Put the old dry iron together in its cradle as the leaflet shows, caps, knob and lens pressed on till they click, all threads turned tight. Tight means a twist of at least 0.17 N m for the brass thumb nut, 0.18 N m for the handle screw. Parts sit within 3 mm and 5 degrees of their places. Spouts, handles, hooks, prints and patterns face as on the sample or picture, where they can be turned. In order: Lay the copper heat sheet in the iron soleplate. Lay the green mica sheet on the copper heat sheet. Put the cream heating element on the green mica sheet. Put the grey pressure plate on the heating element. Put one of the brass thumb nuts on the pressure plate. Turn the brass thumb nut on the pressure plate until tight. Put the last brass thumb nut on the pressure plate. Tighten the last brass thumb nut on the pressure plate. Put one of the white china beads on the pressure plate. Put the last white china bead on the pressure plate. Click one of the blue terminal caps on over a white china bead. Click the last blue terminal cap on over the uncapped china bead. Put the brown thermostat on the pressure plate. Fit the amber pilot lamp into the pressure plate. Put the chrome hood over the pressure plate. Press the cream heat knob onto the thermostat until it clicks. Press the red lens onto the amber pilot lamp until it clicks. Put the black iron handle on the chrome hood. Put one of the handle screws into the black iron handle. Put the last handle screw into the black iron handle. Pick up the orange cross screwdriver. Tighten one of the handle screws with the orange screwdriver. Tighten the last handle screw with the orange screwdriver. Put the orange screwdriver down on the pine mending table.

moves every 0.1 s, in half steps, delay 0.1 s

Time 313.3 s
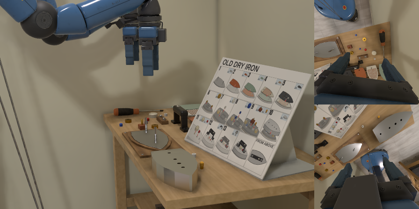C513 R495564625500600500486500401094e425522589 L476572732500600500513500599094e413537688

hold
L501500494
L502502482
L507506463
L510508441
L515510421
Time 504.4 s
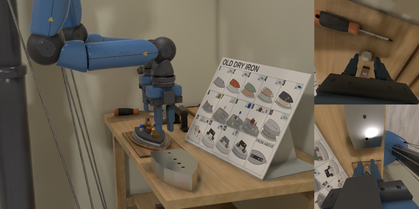C513 R504606612500600501406500466031e427540592 L493620746500600500593500536046e427542706

R525506394497504500540
R525506394497506500540
R527508395498506499532
R525512396497506500500
R525516401497504500500
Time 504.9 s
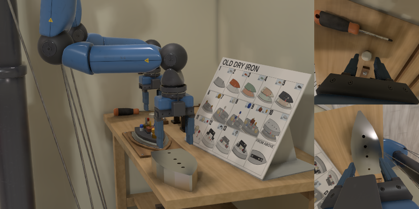C513 R511608583500600501404501471080e432541601 L493620746500600500593500536046e427542706

R521520413498504499500
R514522441
R508522469
R504514488
hold
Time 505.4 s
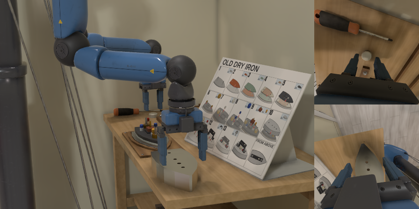C513 R515613567500600500404500473094e443542600 L493620746500600500593500536046e427542706

hold
hold
hold
hold
hold
R500506500
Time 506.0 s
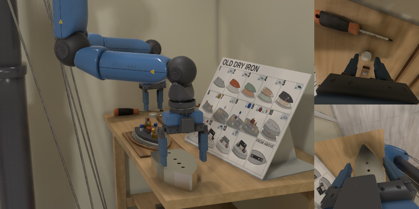C513 R515613566501600500404500473094e443542600 L493620746500600500593500536046e427542706

R498512499
R498524499
R500534500
R498534506
R496528512
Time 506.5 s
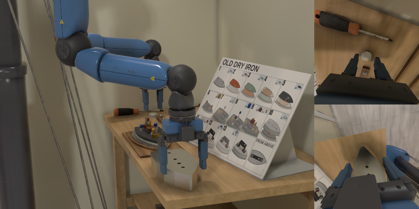C513 R515620567500600500404500473094e444542600 L493620746500600500593500536046e427542706

R496518515
R496506515
hold
hold
R500500500502500501488
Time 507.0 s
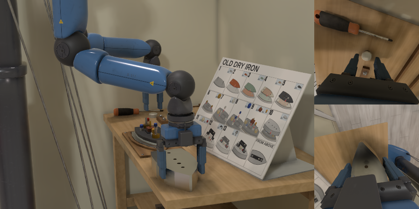C513 R514622570501600500404500473094e443542600 L493620746500600500593500536046e427542706

hold
hold
hold
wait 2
R500488500
R499472502
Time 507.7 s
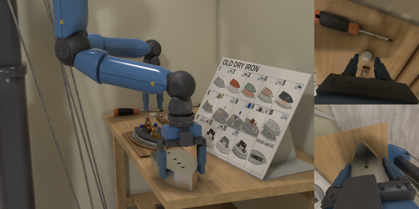C513 R514623570500600500404500473093e444542600 L493620746500600500593500536046e427542706

R496450515
R492432531500500500500
R485434556
R481448578
R479464592
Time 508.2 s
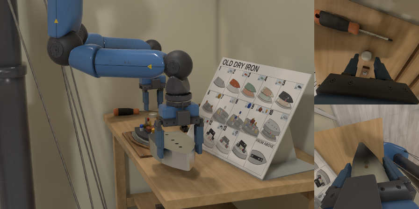C513 R512608579500600500404500473093e434541602 L493620746500600500593500536046e427542706

R478478596
R478486599
R477492600
R476494602
R476494602
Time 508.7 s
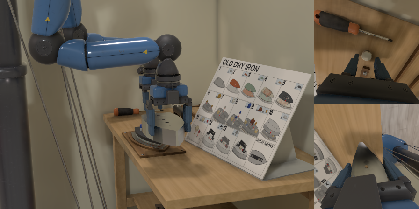C513 R506603603500600499404500473093e427540596 L493620746500600500593500536046e427542706

R477494600
R477494600
R477494600
R477496600
R480498593
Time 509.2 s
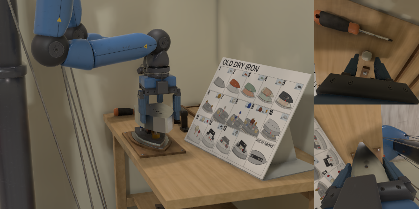C513 R500601630500600499404500473093e432540587 L493620746500600500593500536046e427542706

R484502578
R490508550
R495512524
R498508509
hold
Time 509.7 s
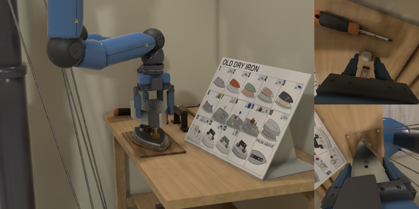C513 R496602647500600500404500473093e441542590 L493620746500600500593500536046e427542706

R500500500
hold
hold
R500498500502500501500
hold
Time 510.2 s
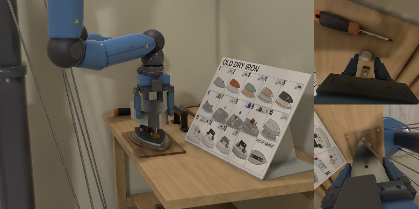C513 R496603648500600500404500473093e441542590 L493620746500600500593500536046e427542706

hold
R500512500
R500524500
R500528500
R500530500501500498500
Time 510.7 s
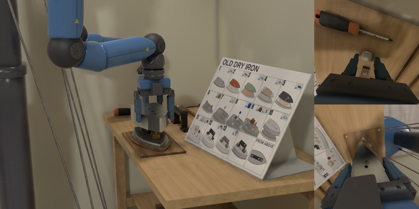C513 R496606648500600500404500473093e441542590 L493620746500600500593500536046e427542706

R500530500
R500528500
R500522500
R500514500
R500512500
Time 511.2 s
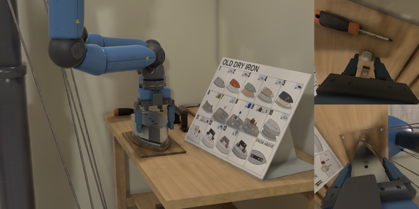C513 R496614647500600500404500473093e441542590 L493620746500600500593500536046e427542706

R499510502
R499510502
R500508500
R500504500
hold
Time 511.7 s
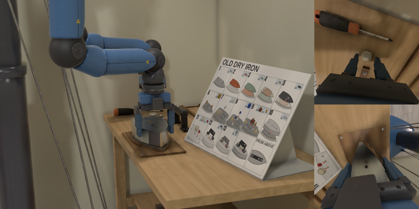C513 R496617648500600501404500473093e442542591 L493620746500600500593500536046e427542706

hold
R500500500
R500504500
R500506500
R498506499500500500510
hold
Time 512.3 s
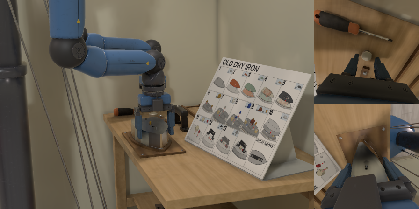C513 R496619647500600500404500473093e442542591 L493620746500600500593500536046e427542706

R500502500
hold
hold
hold
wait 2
R503498490 L500506500
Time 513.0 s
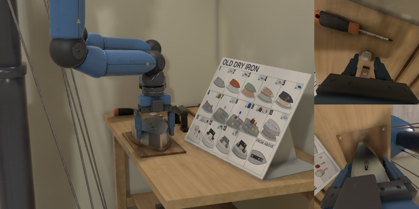C513 R496619647500600501404500473094e442542591 L493620746500600500593500536046e427542706

R504494481 L499512502
R502484487 L499520502
R502474494 L498528499
R506466492 L500524500
R514462481 L500516500
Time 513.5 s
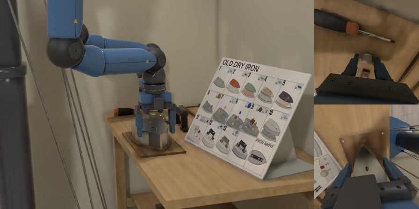C513 R497615645500600501404501473094e440542590 L493625746500600500593500536046e428542707

R534466461
R552476441 L500502500500500500460
R561482428 L500500500500500500460
R567484425 L500500500500500500460
R571486423 L500498500500500500464
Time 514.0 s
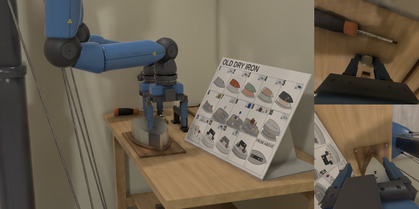C513 R507607632500600501404500473094e438542592 L493627746500600500593500536036e428542707

R569488422
R569490422 L500500500
R568490423
R564490428
R556492435
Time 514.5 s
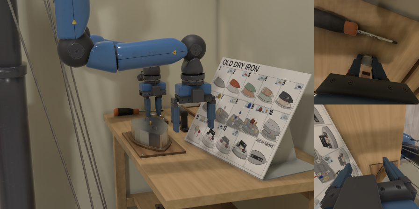C513 R528604609500600501404500473094e450542598 L493627746500600500593500536032e428542707

R542494451
R524494471
R511496488
hold
R500500500
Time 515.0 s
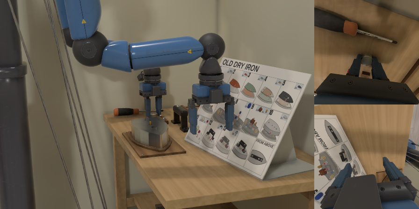C513 R536603600500600501404500473094e456542598 L493627746500600500593500536032e428542707

hold
L500498500
L500488497
L499476492
L498468469
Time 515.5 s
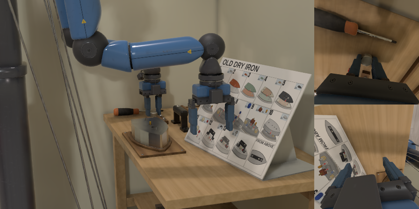C513 R536603600500600501404500473094e456542598 L493625746500600500593500536032e428542707

L499464442
L500466417
L501468403
L501472398
L500476397
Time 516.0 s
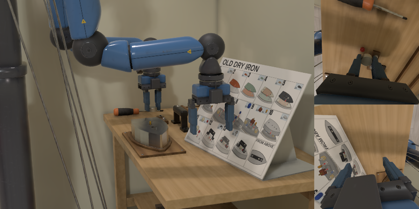C513 R536603600500600501404500473094e456542598 L493616726500600501593500536032e419542702

L500478397
L500476397
L500476397
L500478397
L501478396
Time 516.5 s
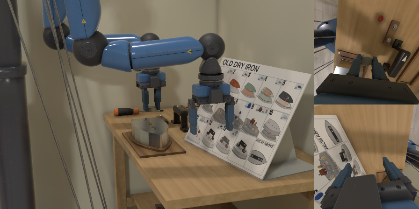C513 R536603600500600501404500473094e456542598 L493609698500600501593500536032e413542702

L503476397
L504478395
L503482397
L503486402
L502494414
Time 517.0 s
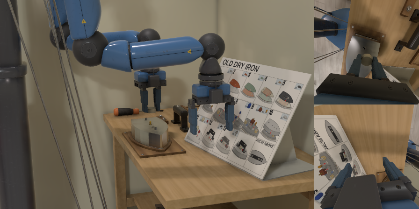C513 R536603600500600501404500473094e456542598 L493604669500600500593500536032e419542702

L503506442
L506514469
L502510487
hold
hold
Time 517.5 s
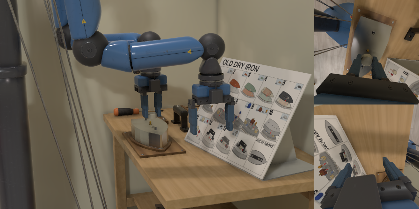C513 R536603600500600501404500473094e456542598 L493605658500600500593500536032e425542699

hold
hold
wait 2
L496506512
L490512520500498500500
L491514518
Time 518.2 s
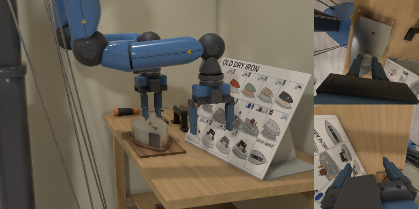C513 R536603600500600501404500473094e456542598 L493606659500600500593500536032e424542699

L493514512
L495516506
L499516502
L500514500
L500518500
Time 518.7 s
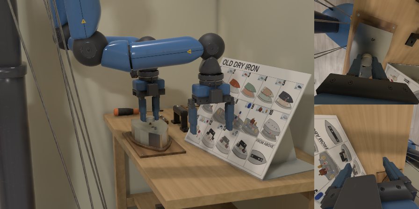C513 R536603600500600501404500473094e456542598 L492609662500600500593500537032e422542700

L500520500
hold
hold
L500510500
R503500500 L501504498
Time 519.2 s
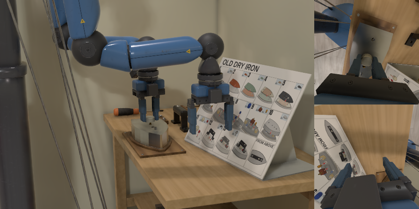C513 R536603600500600501404501473094e456542598 L492609662500600500593500537032e422542700

L503502500
hold
L500502503
L498500503
hold
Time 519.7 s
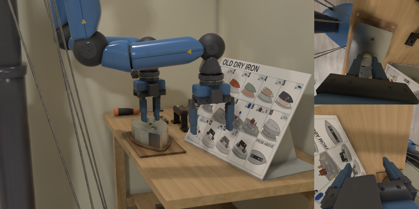C513 R536603600500600501404500473094e456542598 L492610662500600500593500537032e422543700

L497500500
L497500498
hold
L501500498
hold
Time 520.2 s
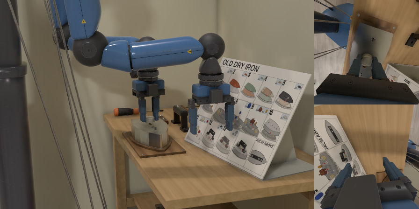C513 R536603600500600501404500473094e456542598 L491610662500600500593500537032e422542701

L501508498
L500516500
hold
L499504502
hold
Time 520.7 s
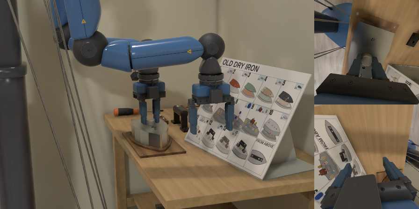C513 R536603600500600501404500473094e456542598 L492611662500600500593500537032e422542700

hold
L497506500
L499510502
L500514500
L498518499
hold
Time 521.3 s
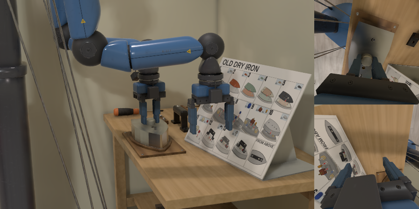C513 R536602600500600501404501473094e456542598 L492611662500600500593500537032e423542700

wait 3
L497518500
hold
hold
L497522500
L497526500
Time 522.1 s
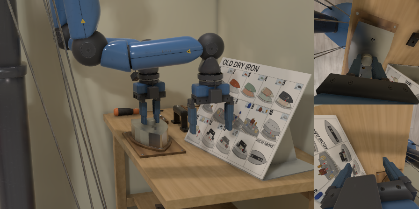C513 R536602600500600501404501473094e456542598 L492612662500600500593500537032e423542700

hold
hold
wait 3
L498518499
L498512499
L498506499
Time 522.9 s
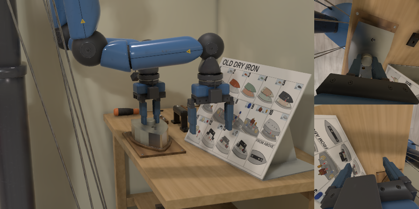C513 R536602600500600501404501473094e456542598 L492612662500600500593500537032e423542700

L498502499
L498498499
L498496499
hold
hold
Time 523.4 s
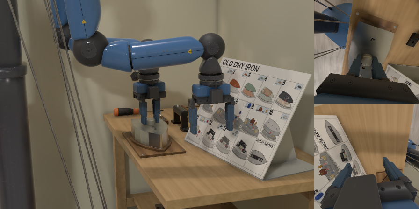C513 R536603600500600501404500473094e456542598 L492611662500600500593500537032e423543700

L498500499
L498504499
hold
L498504499
hold
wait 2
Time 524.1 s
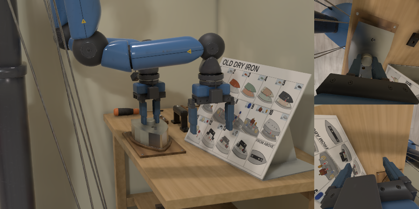C513 R536603600500600501404500473094e456542598 L492612662500600500593500537032e423542700

L498504499500500500512
hold
hold
hold
hold
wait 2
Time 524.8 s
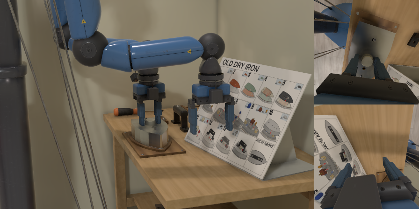C513 R536603600500600501404500473094e456542598 L492612662500600500593500537044e422542700

hold
L500486500
L500474503
L499472522500494500500
L496474542500486500500
L493482552500476500500
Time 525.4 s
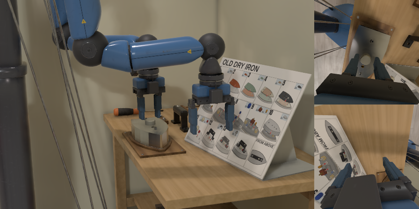C513 R536603600500600501404500473094e456542598 L492607665500600500592500540044e421542701

L494490555500466500500
L495494554500462500500
L495496554502464501500
L495496554502464501500
L495498554500464500485
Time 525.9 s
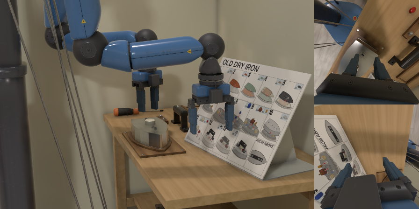C513 R536603600500600501404500473094e456542598 L490605680500600500574500567044e414542704

L494498555500464500500
L494498555503464500500
L495498554503464500500
L495500554500464500500
L494500555500464500500
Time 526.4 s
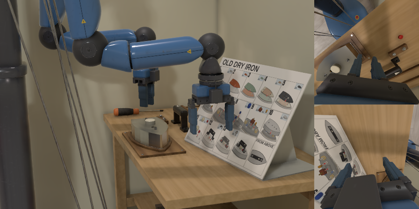C513 R536603600500600501404500473094e456542598 L488604697500600499544500590029e409542703

L494500555500464500500
L495500554502464501500
L495502554503462500500
L496506552501464498500
L498508553500464500500
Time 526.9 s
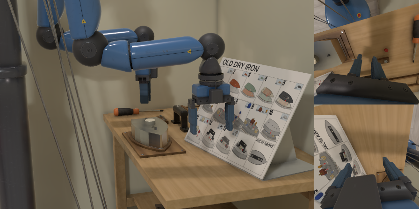C513 R536603600500600501404500473094e456542598 L487605711500600500513500599029e408542700

L498510553502464501500
L496516552502464501500
L498524549500464500500
L501528546500464500500
L501540538503466500500
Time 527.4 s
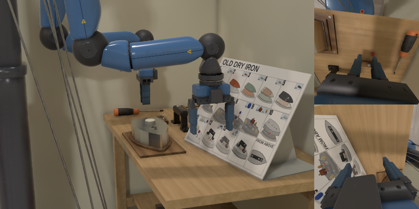C513 R536603600500600501404500473094e456542598 L486610726500600499474501597029e412542699

L503548530503470500500
L504544518500482500500
L506532509
L502516501
hold
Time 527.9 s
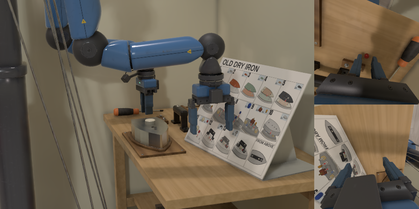C513 R536603600500600501404500473094e456542598 L487620731500600500461500592029e416542700

hold
hold
L500500500
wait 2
L500504500
L500512500
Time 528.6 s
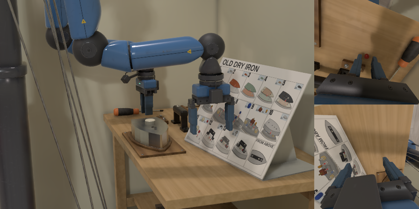C513 R536603600500600501404500473094e456542598 L487620731500600500461500592029e416542700

L500520500
L500524500
L502522501
L500516500
hold
